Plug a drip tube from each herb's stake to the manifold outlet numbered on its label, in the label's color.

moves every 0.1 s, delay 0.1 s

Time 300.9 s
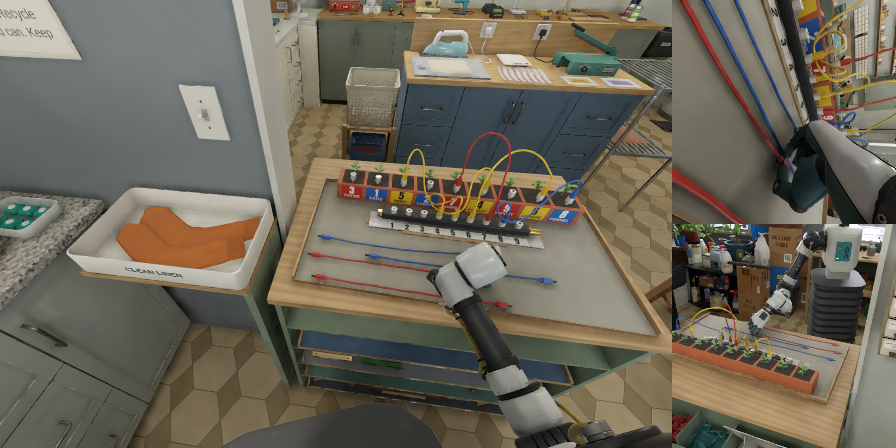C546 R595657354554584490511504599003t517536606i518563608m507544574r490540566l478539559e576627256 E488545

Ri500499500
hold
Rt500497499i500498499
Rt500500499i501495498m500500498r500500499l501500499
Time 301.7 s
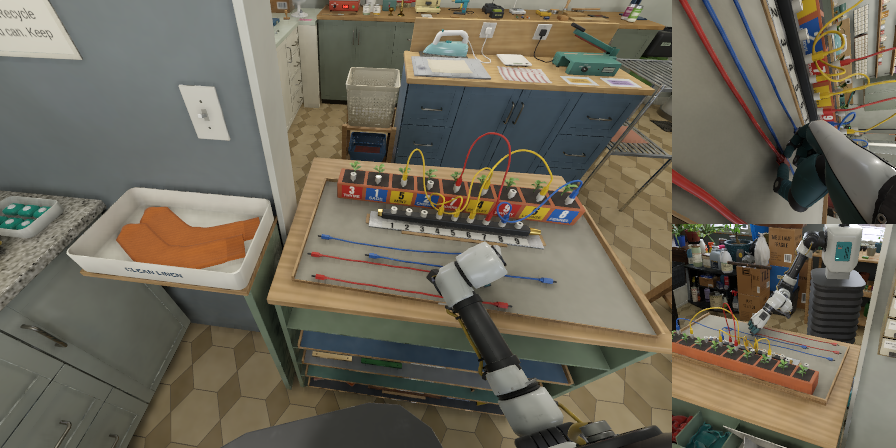C546 R595657354554584490511504599001t518537607i518563608m506544574r490540566l479539559e576627256 E488545

Rt500500498i501495498m500500499r500500498l500500499
Rt501503497i502492497m501500497r500500497l500500497
Rt501505497i502491496r500500497l501500497
Rm500500497r500500497l501501497
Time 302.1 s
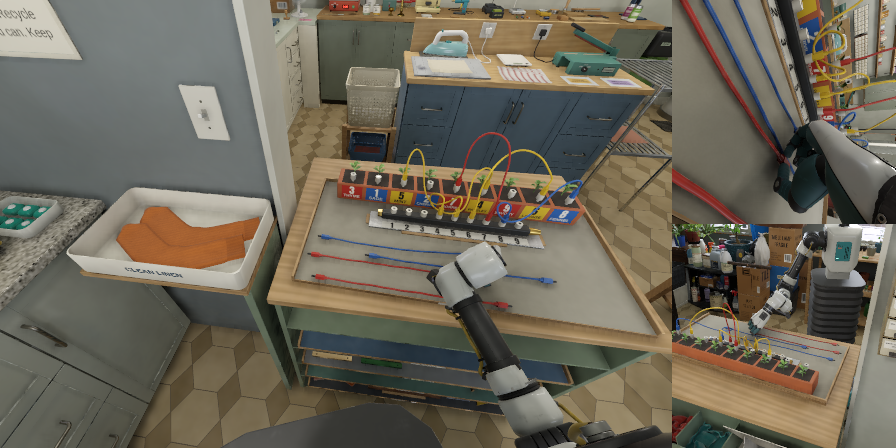C546 R595657354554584490511504599001t518537605i518562608m506544572r490540564l478539558e576627256 E488545

Rm500500497r500500497
R499499497m500500497r500500497l500500498
R499496497m500500497r500500497l500500498
R500493496i501493497m500500497l500500498
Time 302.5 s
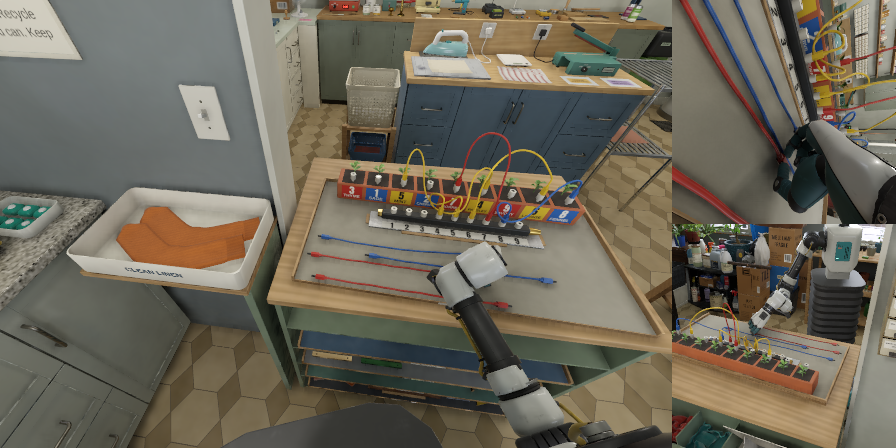C546 R595657353553584490511505599000t518538605i518562608m506544569r490540561l479540555e576627256 E488545

R503493493i501493497m500500497r500501497l500501498
R505496491
R505500491t500500501i500499501m500501498l500501499
R503503494t500500501i500499501r500502499
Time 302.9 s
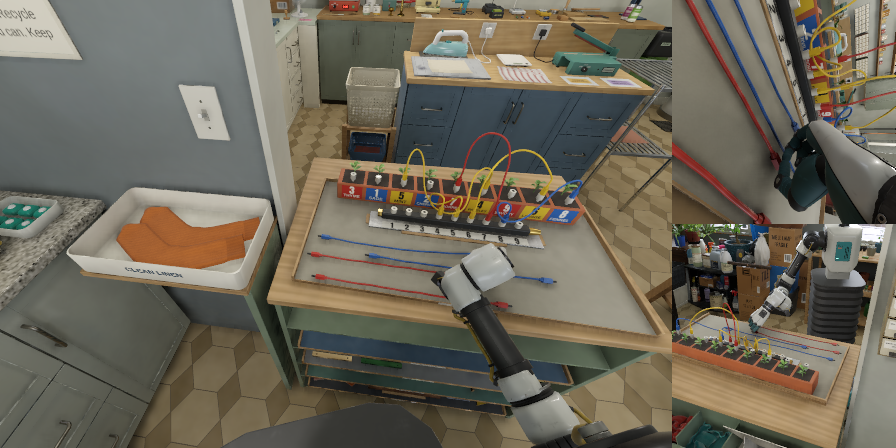C546 R597655350553584490511505599000t518541603i519555605m506544565r490541558l478541552e580625254 E488545

R501505497i500500501m500501500r500502500
R500507498m500499502r500501501l501500501
Rt500499502r500500502l501499502
Rm500499502
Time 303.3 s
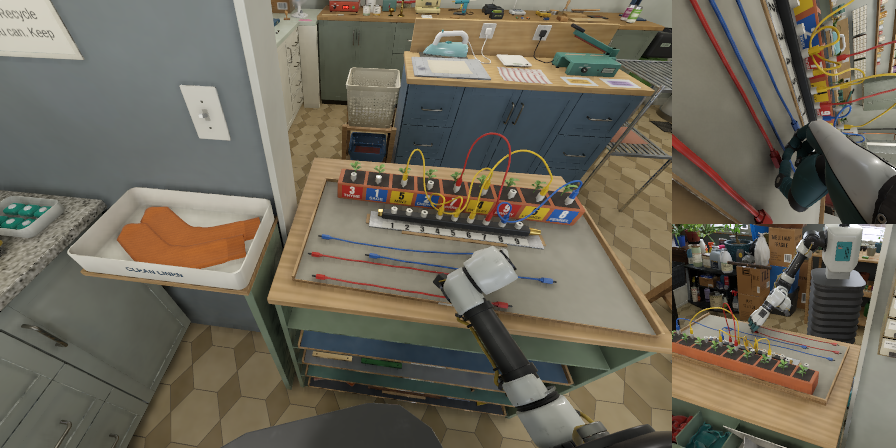C546 R598656350554584491511504599000t518542603i519556606m506544566r490542558l479541553e582625253 E488545

Ri500498500
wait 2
Rt501497503i500499500m500500501r500499501l500500501
R500505497t501493504i500502501m500500502r500500502l500500502
Rt500488506i499505501m500501504r500500502l501498503
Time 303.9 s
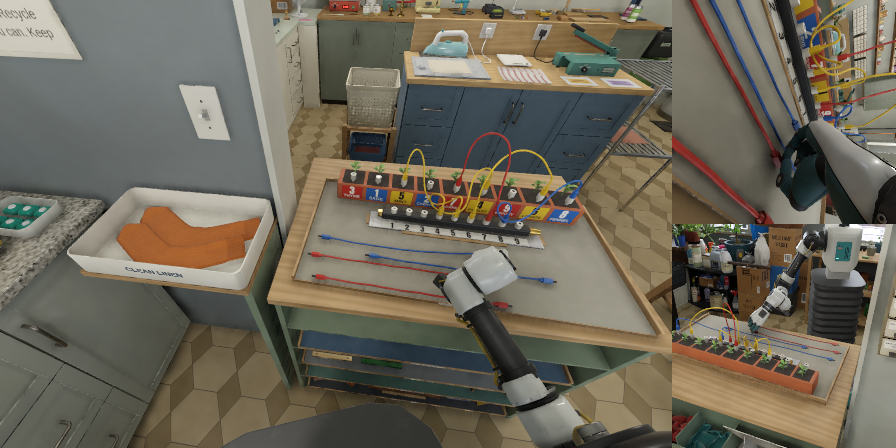C546 R598656350553584491511504599000t517543602i519557606m506544567r490542559l479540554e582625253 E488545

R500505497t500487505i499506501m500501504r500500502l501498503
Rt501486506m500501504r500500502l500499503
Rt502488505
R500504500r500500502
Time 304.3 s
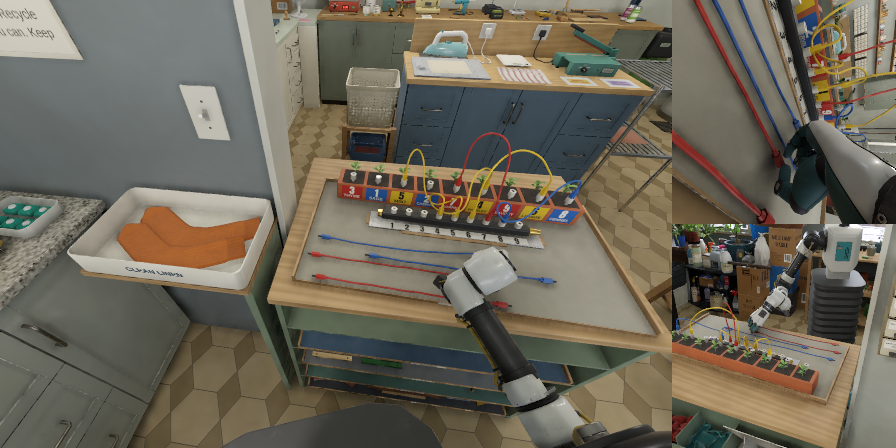C546 R598657350553584490511505599006t516533604i518563608m507545572r490541562l479538558e582625253 E488545

R499501500t500501500m500499501l500500501
R499501500r500500502
Rm500499501r500499501
Rr500499501
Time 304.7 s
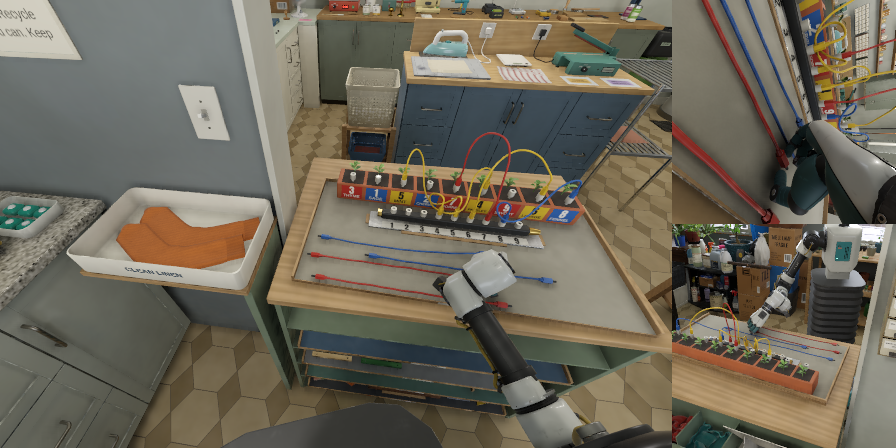C546 R598658350553584490511505599010t518529607i518563607m507544573r490541564l478539559e581625252 E488545

Rr500499501
hold
Ri500501501
Rt500505500i500496501
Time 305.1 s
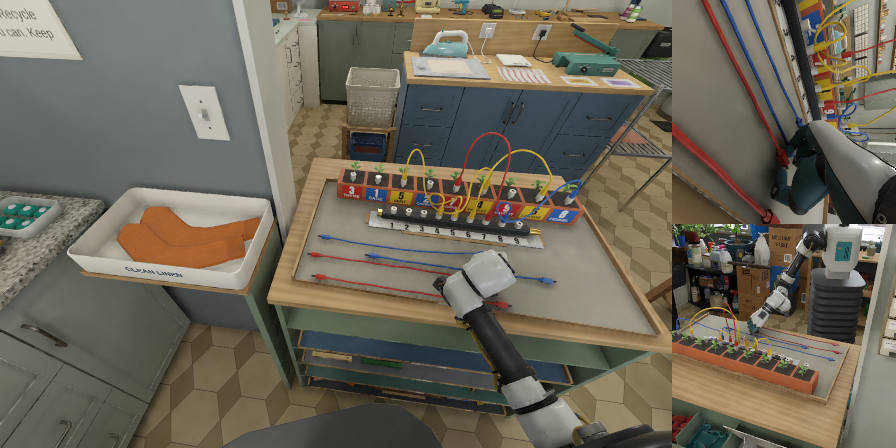C546 R598658350553584490511504599008t517530607i518563607m507544574r490540566l478539559e581625252 E488545

hold
Ri501495500
R499501499i501494500
Rt500500498i500496498
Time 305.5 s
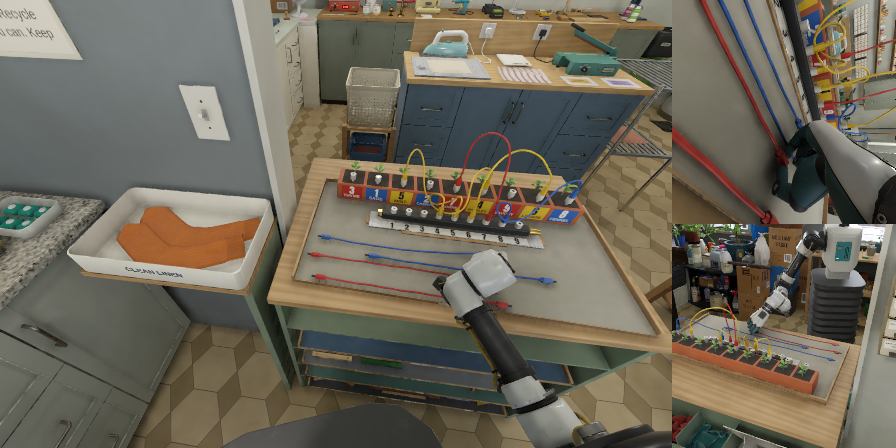C546 R598658350553584490511504599003t517534607i518561608m507544574r490540566l478539559e581625252 E488545

Rt501509494i502488494m500500498r500500498l500501498
Rt502518488i504481487m500500497r500500497l501500497
Rt503521487i505479485m500500497l501501497
R499499498t503519489i505480487m500500497r500500497l501501497
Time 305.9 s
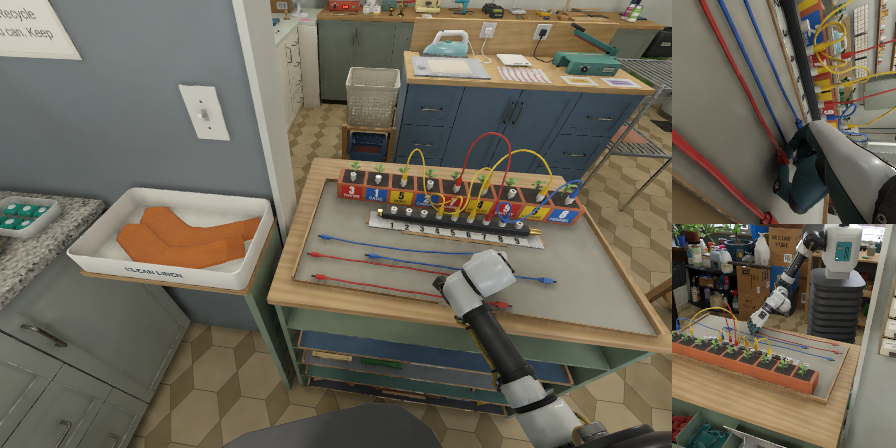C546 R598658350553584490511504599000t518536605i518559607m507544572r491540564l479539558e581625252 E488545

R499496497i504480488m500500497r500500497
R499492498m500500497l500500498
R499489500i504481488m500500497r499500497l500500498
R499488500t502514492i503484491m500500497l500500498
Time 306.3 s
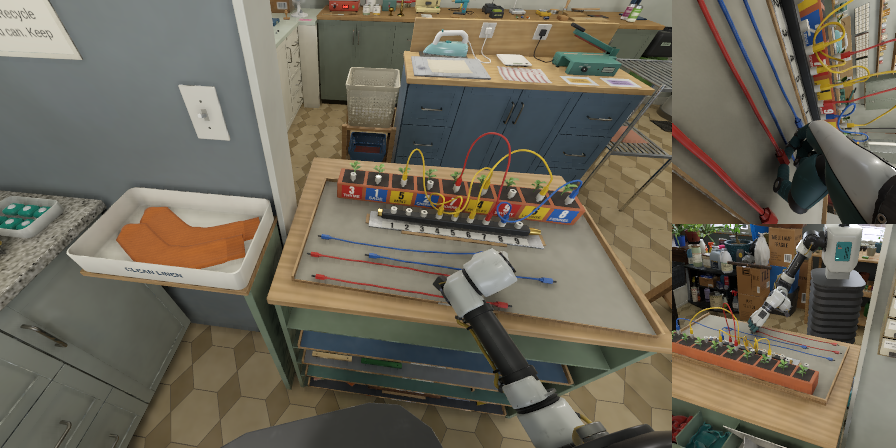C546 R598657349553584490511505599000t518537605i519558607m507544568r491540561l479540555e582625252 E488545

R499487500t501509495i502488494m500500497r500501497l500501498
R499486500t501508496i502490495m500500497r500501497l500501498
R499487500
R498490500m500501498r500501499l500501499
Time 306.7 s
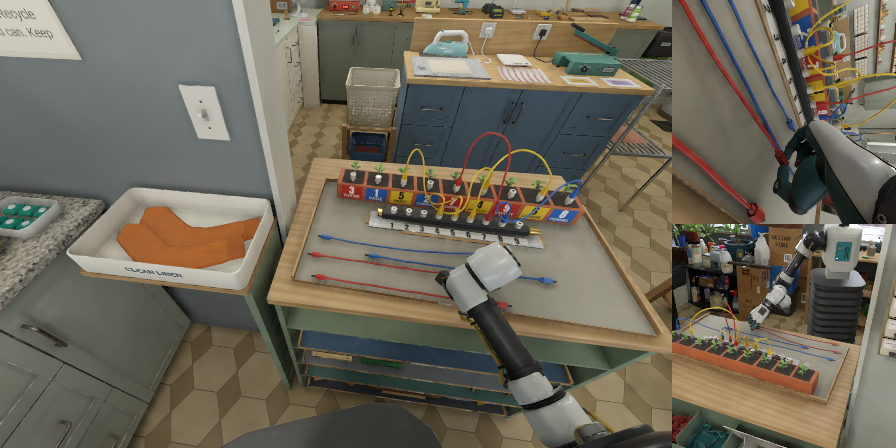C546 R598652349553584490511505599000t518536606i519558607m507544564r490541557l478541552e584623253 E488545

hold
R499497500
Rr499502499
hold
hold
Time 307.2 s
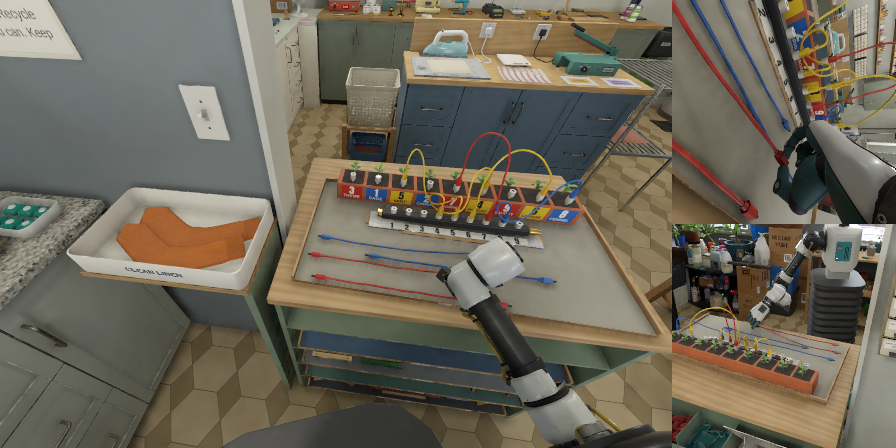C546 R598649349553584490511505599001t517536606i520558608m507545563r490542556l478542551e585623254 E488545

R495487504505504503500
R491476510509508507500
R487475516513511510500
R484481519516514513500
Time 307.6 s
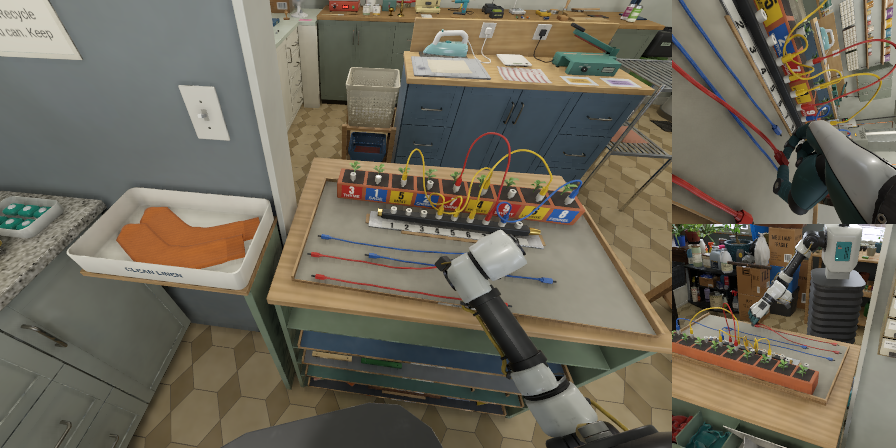C546 R595643353547588494519497598001t517536606i520558608m507545563r490543556l478542551e585622256 E488545

R482486519518515514500
R483488518518515513500
R484490517518515513500
R485491517518515514500
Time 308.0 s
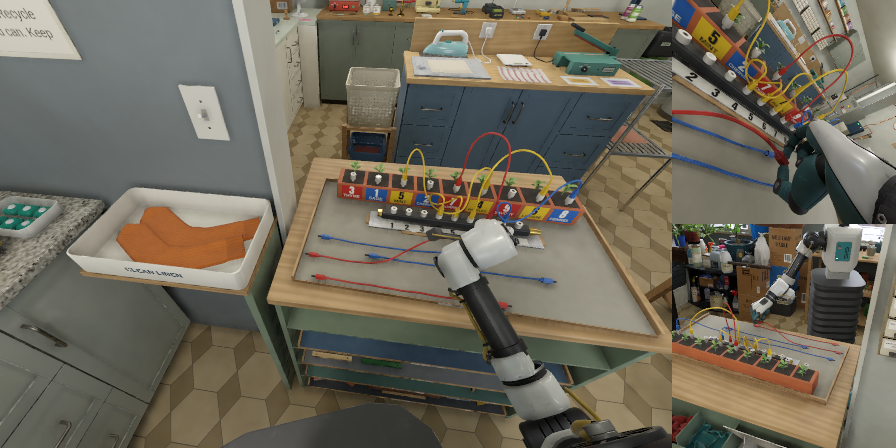C546 R587638361528595510543478588001t517536606i520558608m507545563r490543556l478542551e579625261 E488545

R485492517519515514500
R486495516518514514500
R485496516518514514500
R485497516518515513500
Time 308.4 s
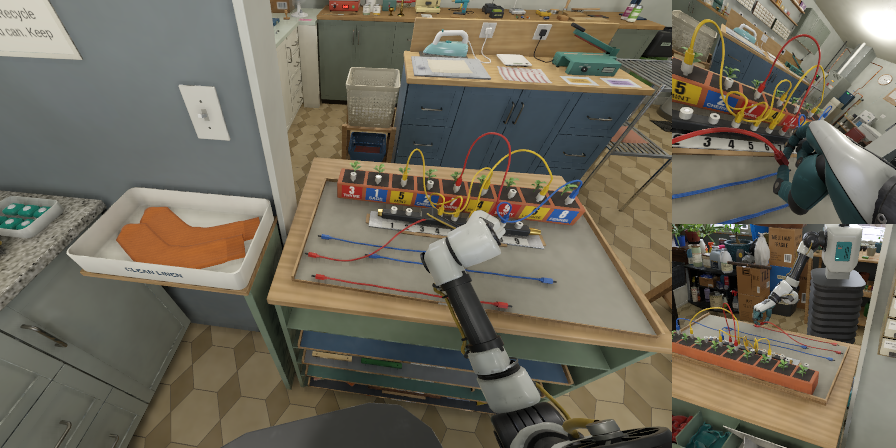C546 R582636369513595529564469571001t517536606i520558608m507545563r490543556l478542551e570628263 E488545

R484498516518515513500
R484500516518515514500
R485501517518515514500t502510495i500491495
R485502517518515514500
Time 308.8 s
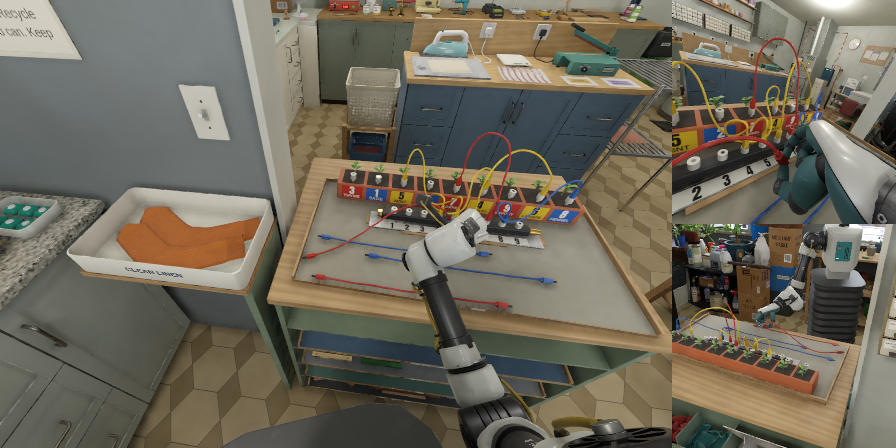C546 R574636378503584554586470542001t517536606i520558608m507545563r490543556l478542551e559631266 E488545

R484504518519515514500
R484505519519515514500
R484506521518515514500
R486506523518514514500
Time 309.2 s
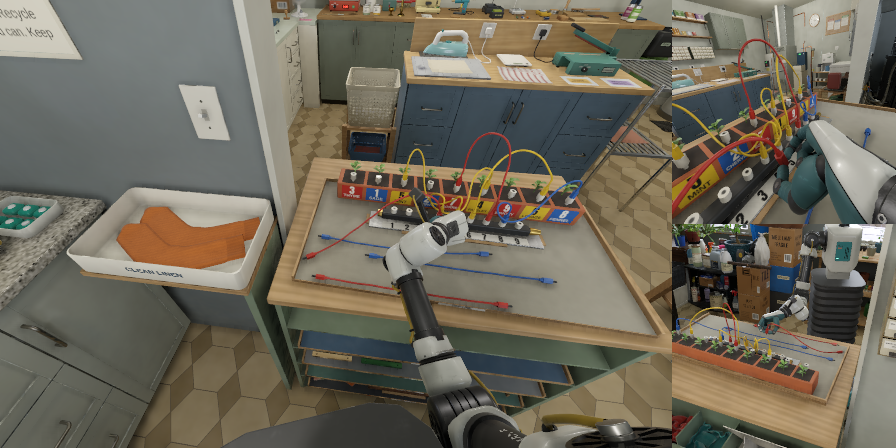C546 R567637387502566575597482514001t518535606i518558607m507545563r490543556l478542551e548631270 E488545

R490507526518514513500
R494508527516513512500
R499507524509507508500
R502506521
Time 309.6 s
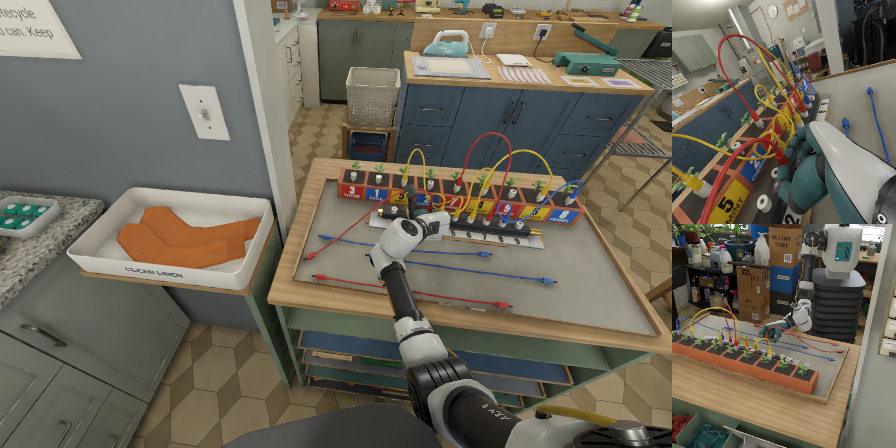C546 R564641399507548587600499492001t518535606i518558607m507545563r490543556l478542551e541628280 E488545

R503504515501500501500t502512493i502489494
R502503510t502511494i502490495
R501500505t502510495i502491496
R500498501
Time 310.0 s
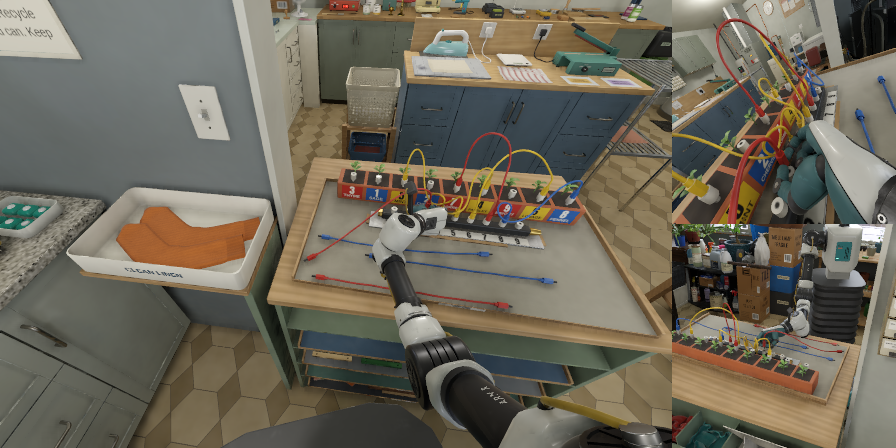C546 R565643406507547588600501492001t518536606i518558607m507545563r490543556l478542551e540624287 E488545

hold
hold
hold
hold
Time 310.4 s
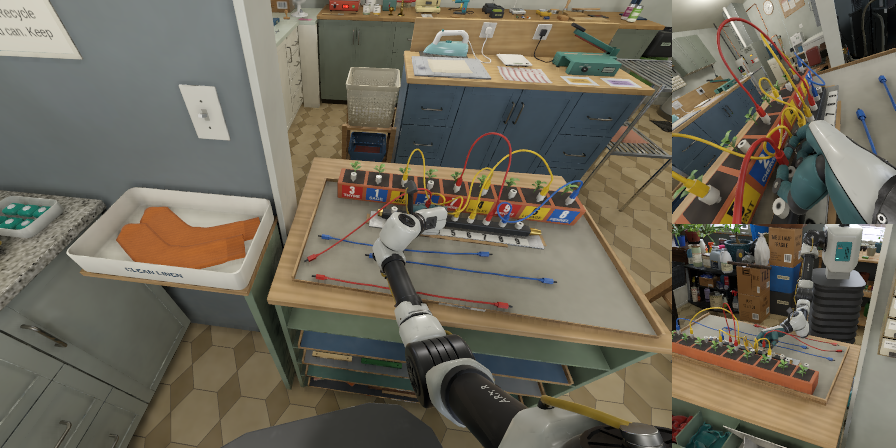C546 R565643406507547588600501492001t518536606i519558608m507545563r490543556l478542551e540623287 E488545

hold
hold
hold
hold
